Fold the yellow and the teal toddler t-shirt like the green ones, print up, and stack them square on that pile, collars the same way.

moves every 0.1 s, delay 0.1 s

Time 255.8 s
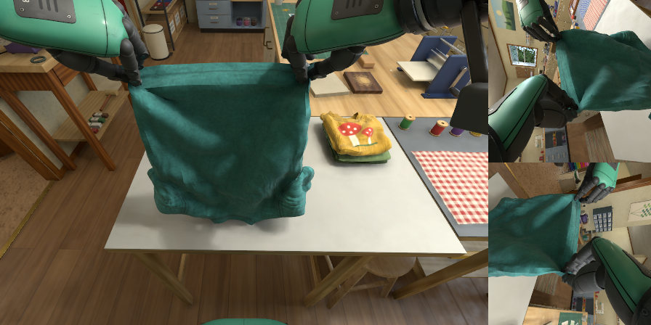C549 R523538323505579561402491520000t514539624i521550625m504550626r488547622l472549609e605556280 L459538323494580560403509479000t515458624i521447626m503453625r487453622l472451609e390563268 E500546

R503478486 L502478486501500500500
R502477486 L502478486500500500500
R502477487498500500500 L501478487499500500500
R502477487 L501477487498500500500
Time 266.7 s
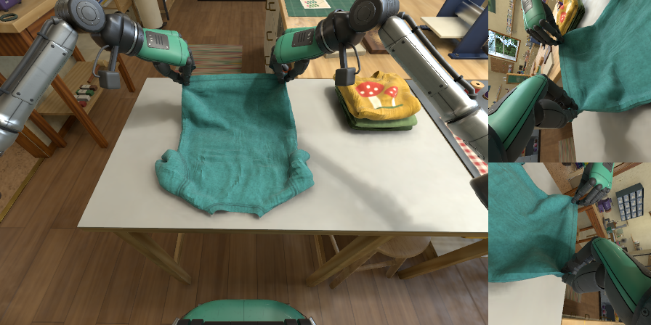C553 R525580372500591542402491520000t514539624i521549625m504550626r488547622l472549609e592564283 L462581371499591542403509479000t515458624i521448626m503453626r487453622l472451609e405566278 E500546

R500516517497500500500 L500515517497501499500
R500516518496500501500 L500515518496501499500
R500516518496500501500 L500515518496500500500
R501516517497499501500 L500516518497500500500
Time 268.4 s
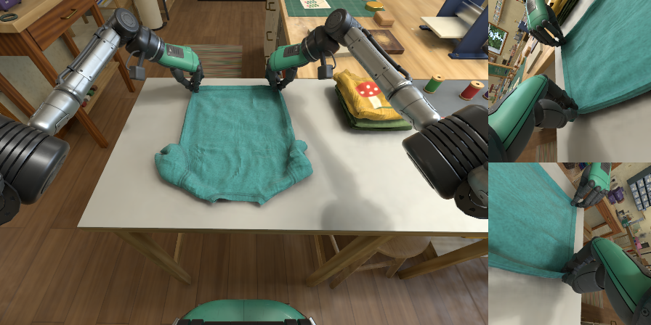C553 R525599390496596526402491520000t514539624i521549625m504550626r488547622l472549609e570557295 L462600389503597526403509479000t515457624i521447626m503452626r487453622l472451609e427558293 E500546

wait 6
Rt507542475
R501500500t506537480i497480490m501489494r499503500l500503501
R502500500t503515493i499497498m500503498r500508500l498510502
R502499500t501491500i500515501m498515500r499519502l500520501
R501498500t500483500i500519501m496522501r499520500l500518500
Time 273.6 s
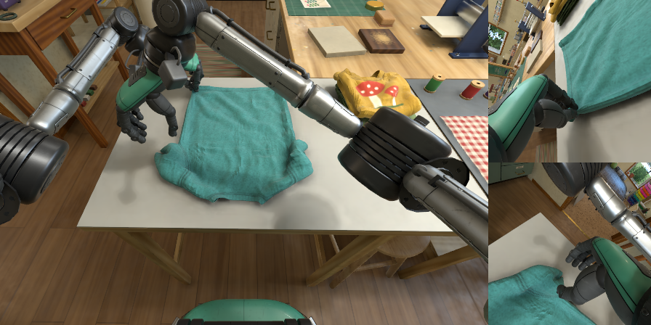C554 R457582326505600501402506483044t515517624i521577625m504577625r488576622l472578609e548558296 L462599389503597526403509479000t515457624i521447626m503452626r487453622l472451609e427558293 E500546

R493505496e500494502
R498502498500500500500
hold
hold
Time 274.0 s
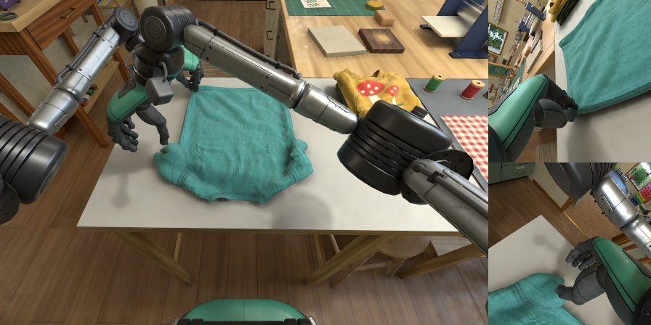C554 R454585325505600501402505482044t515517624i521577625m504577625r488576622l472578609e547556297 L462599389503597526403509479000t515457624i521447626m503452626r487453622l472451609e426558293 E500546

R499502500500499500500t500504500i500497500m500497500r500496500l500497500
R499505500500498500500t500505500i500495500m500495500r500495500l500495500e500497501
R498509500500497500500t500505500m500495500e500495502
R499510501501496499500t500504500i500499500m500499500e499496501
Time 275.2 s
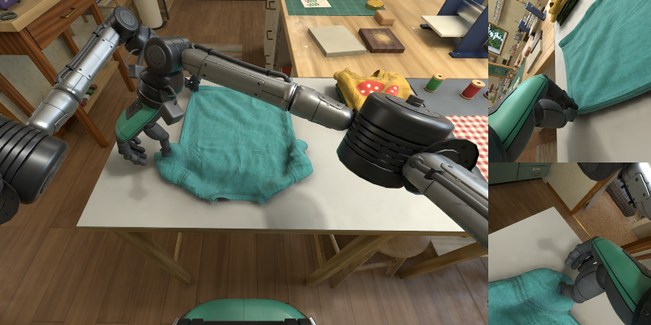C554 R453597325507600503405507470033t515523624i521570625m504571625r488571622l472574609e546552297 L462599389503597526403509479000t515457624i521447626m503452626r487453622l472451609e426558293 E500546

R501509499500499500500e501499501
R500506500e501498501
R500504500e501498501
R500501500
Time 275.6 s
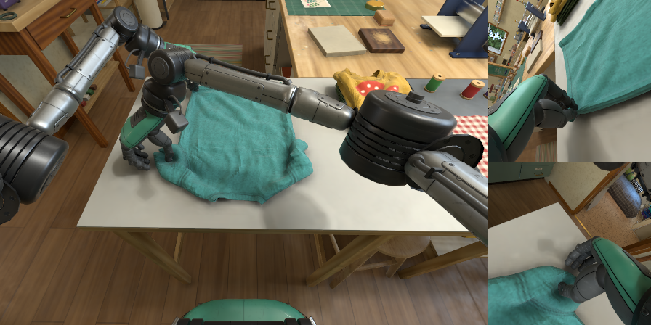C554 R453601325507600503405507469033t515523624i521571625m504571625r488571622l472574609e546552298 L462599389503597526403509479000t515457624i521447626m503452626r487453622l472451609e426558293 E500546

hold
hold
R500501499
R500502500e501497500
R500502500t500501501e501497500
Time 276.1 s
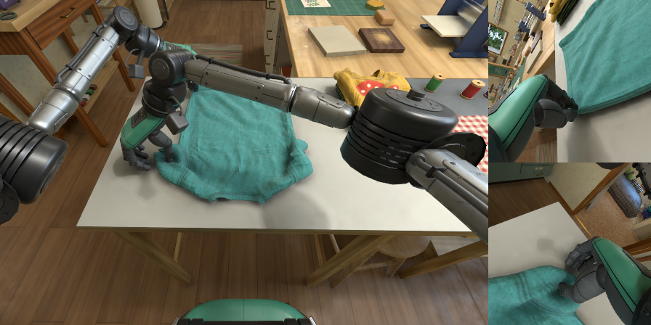C554 R453602325507600503405507469033t515522624i521571625m504571625r488571622l472574609e546551298 L462599389503597526403509479000t515457624i521447626m503452626r487453622l472451609e426558293 E500546

Re500498500
hold
hold
R500502500
R500503500t500500499i501501500e501497501
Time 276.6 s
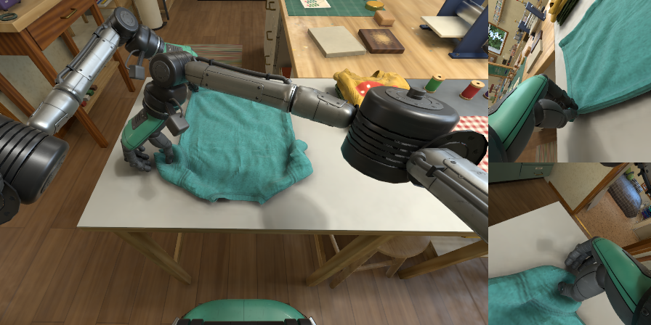C553 R453602325507600503405507469033t515523625i521570625m504571625r488571622l472574609e546551298 L462599389503597526403509479000t515457624i521447626m503452626r487453622l472451609e426558293 E500546

Ri501501501e501496501
hold
hold
hold
R502503500t500502500i500498500m500497500r500496500l500497500
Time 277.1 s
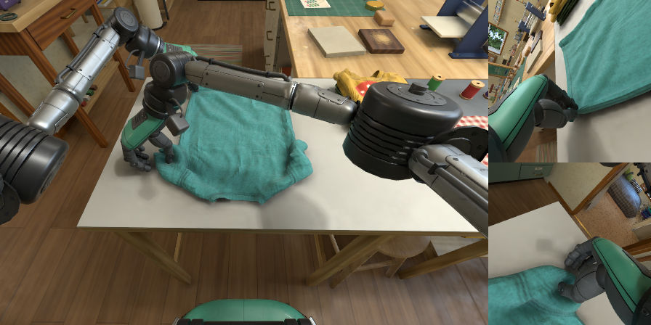C553 R453602325506600503405507469032t515523624i521570625m504571625r488571622l472574609e546549298 L462599389503597526403509479000t515457624i521447626m503452626r487453622l472451609e426558293 E500546

R503503500t500504500i500495500m500495500r500494500l500495500
R503503500m500495500l500495500
R504503501t500504500i500494500m500495500r500494500l500495500
R504503502t500504500i500494500m500495500r500494500l500495500
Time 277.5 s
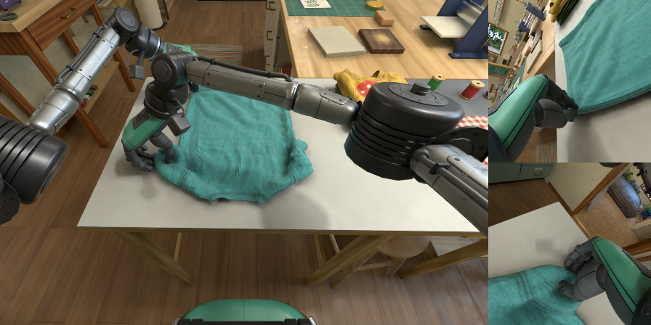C553 R453602325506600503405507469026t515526624i521567626m504566625r488566622l472569609e547550298 L462599389503597526403509479000t515457624i521447626m503452626r487453622l472451609e427558293 E500546

R504502502i500494500m500495500r500494500l500495500
R504502502t500504500i500493499m500495500r500494499l500495500
R504502501t500504500i500493499m500495500r500494499l500495500
R504502501t500503500i500494500m500495500r500494500l500495500
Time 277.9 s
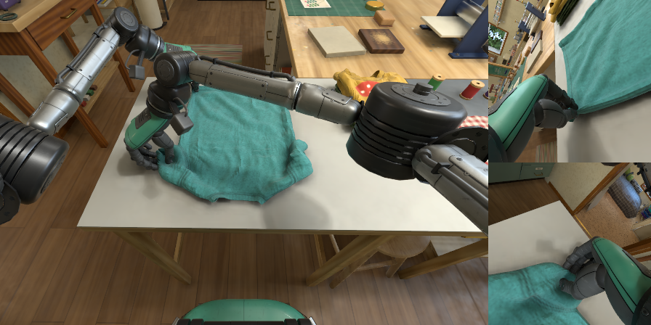C553 R455602326506600503405507469015t515531624i521560625m504560625r488559622l472563609e548550298 L462599389503597526403509479000t515457624i521447626m503452626r487453622l472451609e427558293 E500546

R504501501t500503500i500496500m500495500l500494500
R503501501t500503501i500495500m500495500r500495500l501494500
R503501501i500494500m500495500r500495500l501494500
Rt500503501m500494500r500495500l500494500
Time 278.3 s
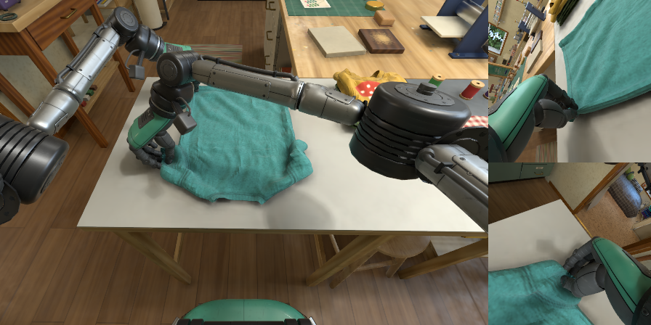C553 R456602326507600503405507469004t515536624i521554626m504554626r488553622l472556609e549550299 L462599389503597526403509479000t515457624i521447626m503452626r487453622l472451609e426558293 E500546

Rt500505500i500494499m500494500r500495500l500495500
Rt500505500i500494498m500494499l500496500
Rt500506500
Rt500510497i499493498
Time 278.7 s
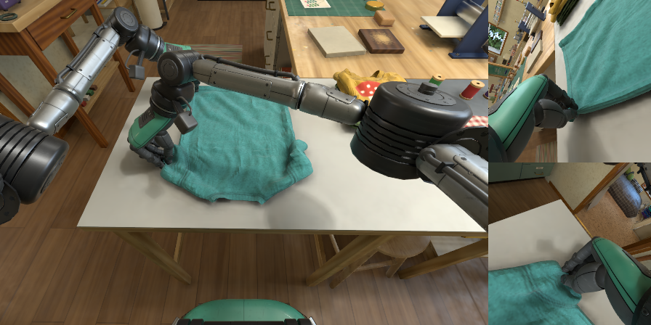C553 R456602326507600503405507469000t515538625i522552626m504549626r488547622l472550610e549550299 L462599389503597526403509479000t515457624i521447626m503452626r487453622l472451609e426558293 E500546

Rt503527488i497484493m501492495
Rt505540477i496475488m502487493
Rt506544474i495475487m502486492
Ri493479488
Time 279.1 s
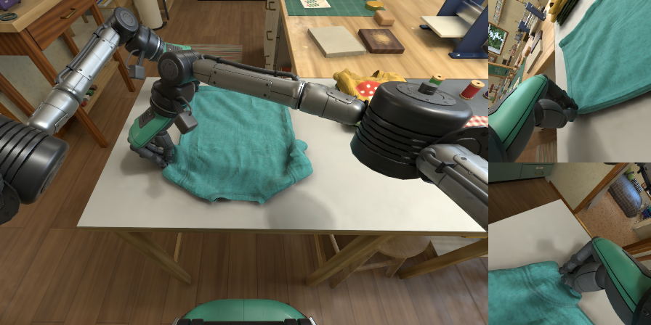C553 R456602326507600503405507469000t514539625i524548625m503549626r488547622l472549609e549550299 L462599389503597526403509479000t515457624i521447626m503452626r487453622l472451609e426558293 E500546

Ri495477487
Ri496475487
hold
hold
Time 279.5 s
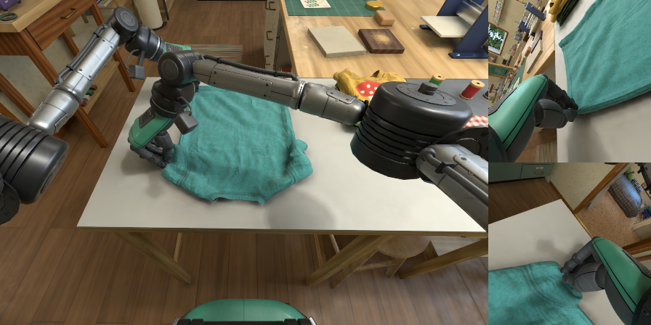C553 R456602326507600503405507469000t514541624i522549625m504550626r488547622l472549609e549550299 L462599389503597526403509479000t515457624i521447626m503452626r487453622l472451609e426558293 E500546

R500499500
R499496499
R498493499
R497490498
R496488497
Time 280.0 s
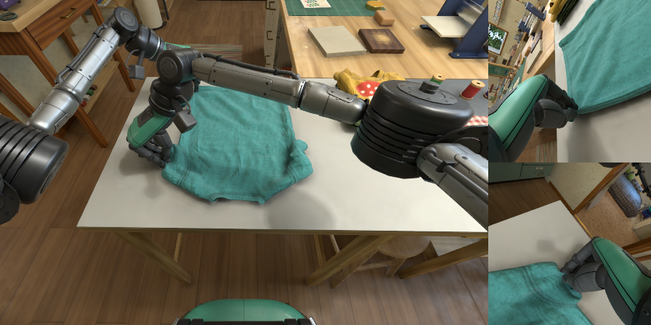C554 R456601326507600503405507469000t514541624i522549625m504550626r488547622l472549609e549549299 L462599389503597526403509479000t515457624i521447626m503452626r487453622l472451609e426558293 E500546

R494488496500501500500
R492489496500502500500
R491490496500503500500
R490491496500504500500e496491501
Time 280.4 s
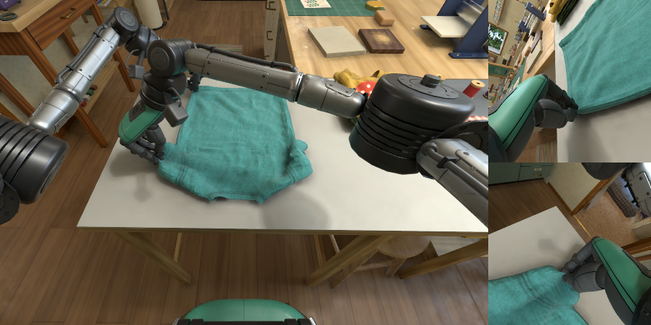C553 R454596324507600503405507470000t514541624i522549625m504550626r488547622l472549609e548547299 L462599389503597526403509479000t515457624i521447626m503452626r487453622l472451609e426558293 E500546

R490493496e496489501
R492495496500502500500e496489501
R494497497500502501500e497492501
R497498498
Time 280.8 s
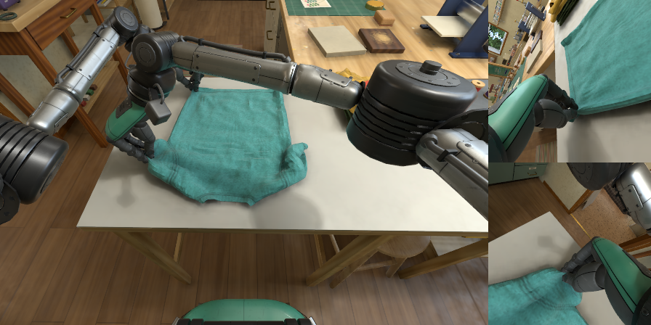C554 R450594323507600502404507474000t514541624i522549625m504550626r488547622l472549609e546543299 L462599389503597526403509479000t515457624i521447626m503452626r487453622l472451609e426558293 E500546

R499499499
hold
hold
hold
hold
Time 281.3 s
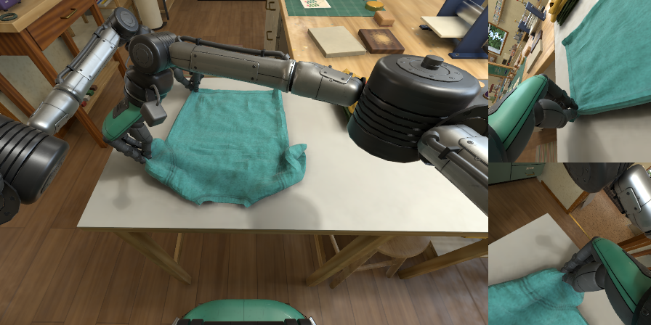C553 R449593323506600502403507475000t514541624i522550625m504550626r488547622l472549609e546542299 L462599389503597526403509479000t515457624i521447626m503452626r487453622l472451609e427558293 E500546

hold
R501500498 L502500498 B501501500
R504500496 L504500496 B503503500
R506500494 L506500494 B506506500
R508500494 L508500493 B508509500
R509500493 L509501492 B509510500
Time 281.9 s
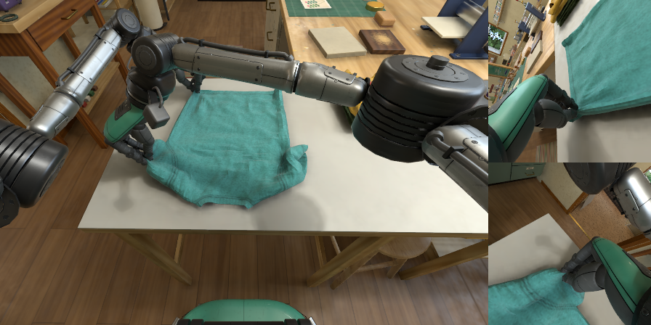C553 R450593321506600503403507475000t514541624i522550625m504550626r488547622l472549609e547543300 L463599388503597526403508479000t515457624i521447626m503452626r487453622l472451609e425560292 E500546

R509500492 L509501491499501499500 B508510500
R509500491 L509500491 B508509500
R508499492 L508498492 B506508500
R505499495 L505499495 B504505500
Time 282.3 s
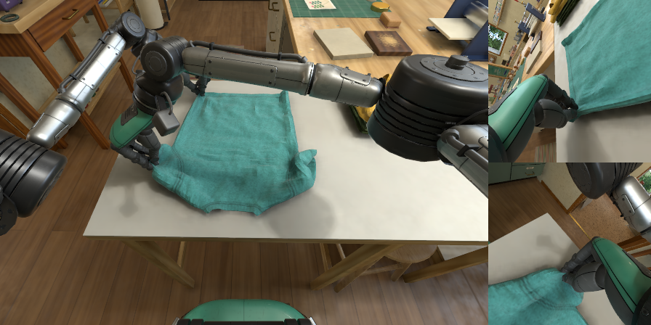C554 R454593318506600503403507475000t514541624i522550625m504550626r488547622l472549609e553543300 L467600384503597525403509479000t515457624i522447626m503452626r487453622l472451609e424562290 E500546

L502500498
hold
hold
hold
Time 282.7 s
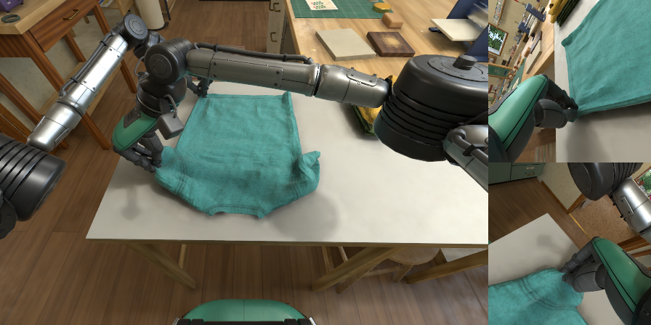C553 R455593317506600502403507475000t514541624i522550625m504550626r488547622l472549609e554543300 L468600383503597525403509479000t515457624i522447626m503452626r487453622l472451609e424563289 E500546

hold
hold
R500499500 L500498500
R500498499e501503502 Le497505501
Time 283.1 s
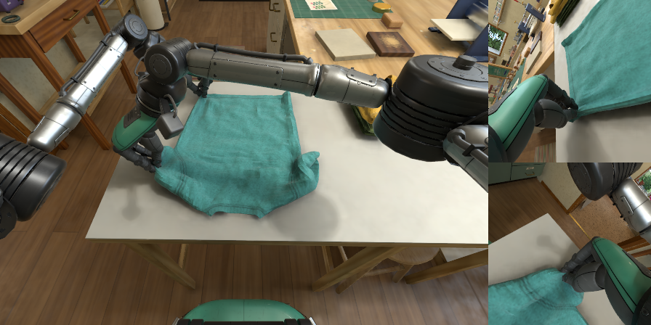C553 R455593317506600502403507475000t514541624i522550625m504550626r488547622l472549609e554543300 L468600383503597525403509479000t515457624i522447626m503452626r487453622l472451609e424563290 E500546

Re502506504 Le495511502
Re502510507 L500500499e493516504
R500498501e502510507 L500498500e493517505
Re502512507 Le494517505
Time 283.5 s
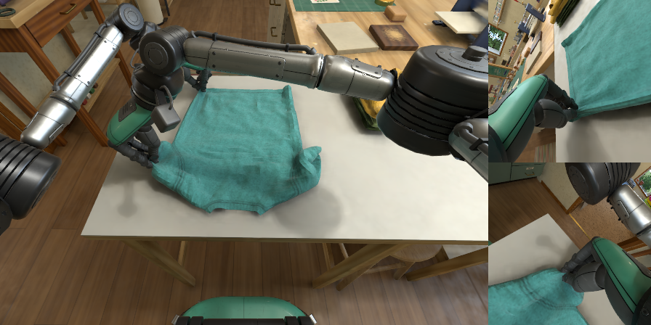C554 R455589315506600503403507475000t514541624i522550625m504550626r488547622l472549609e555541300 L468595382503597525403509479000t515457624i522447626m503452626r487453622l472451609e422563289 E500546

R500499500e501511507 L500499500e495516505
Re501509506 L500499500e496512505
R500500499 L500501499e497508503
Le499503501
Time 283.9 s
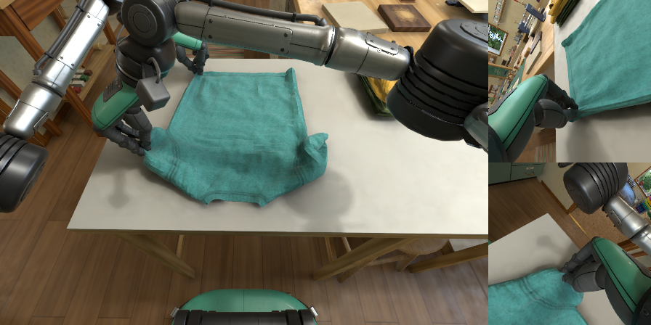C556 R455581312506600502403507475000t514541624i522550625m504550626r488547622l472549609e555537299 L468587378503597525403509479000t515457624i522447626m503452626r487453622l472451609e420561287 E500546

hold
hold
hold
hold
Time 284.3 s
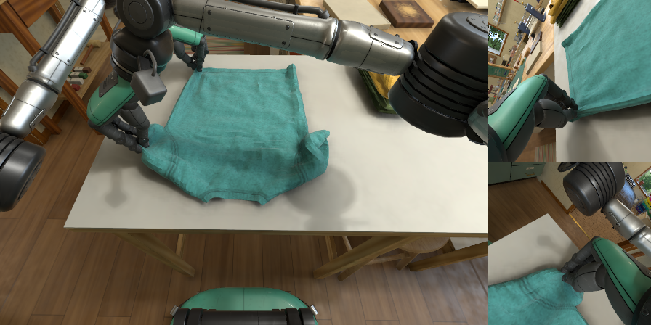C557 R455579311506600503403507475000t514541624i522550625m504550626r488547622l472549609e555536299 L468586378503597525403509479000t515457624i522447626m503452626r487453622l472451609e419561287 E500546

hold
hold
hold
R502497500 L500498500500500501500
R504493500500501501500 L501497500500500502500
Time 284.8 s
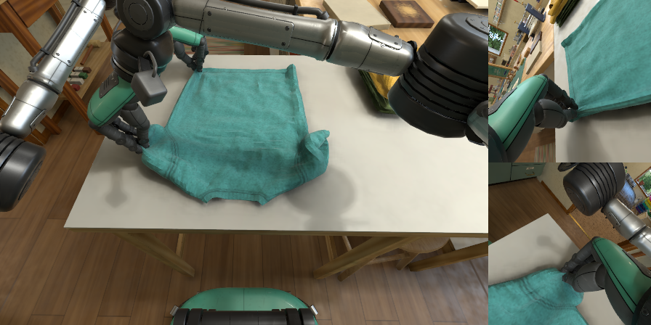C557 R455580311506600502403507475000t514541624i522550625m504550626r488547622l472549609e555536299 L468586378503597525403509479000t515457624i522447626m503452626r487453622l472451609e420561287 E500546

R506489500499502501500 L502495501500500504500
R508488500499503502500 L502495501500500505500
R511486501499504502500 L503494501500500506500
R513486500499504503500 L504493500501499506500
